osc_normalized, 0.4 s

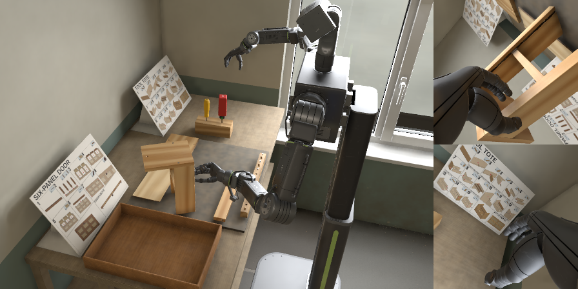R 520 -605 1132, 4 1 -100, 99 -11 4, 62, tips 12 2 105, 17 76 105, 4 77 105, -10 77 102, -23 78 90. L 463 169 1018, 86 50 0, -50 86 0, 34, tips 13 -16 104, 20 -62 106, 6 -63 105, -8 -34 55, -18 -33 50. Base. Camera 25 1427 2134, 22 -78 -58, -96 -28 2

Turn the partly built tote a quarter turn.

[0.000, 0.000, 0.000, 0.000, 0.000, 0.000, -0.55, 0.000, 0.000, 0.000, 0.000, 0.000, 0.000, 0.000, 0.000, 0.000, 0.000, 0.000, 0.000, 0.000, 0.000, 0.000, 0.090, 0.050, 0.006, 0.000, 0.000, 0.000, 0.16, 0.000, 0.000, 0.000, 0.000, 0.000, 0.000, 0.000, 0.000, 0.000, 0.000, 0.000, 0.000, 0.000, 0.000, 0.000, 0.000, 0.000, 0.000]
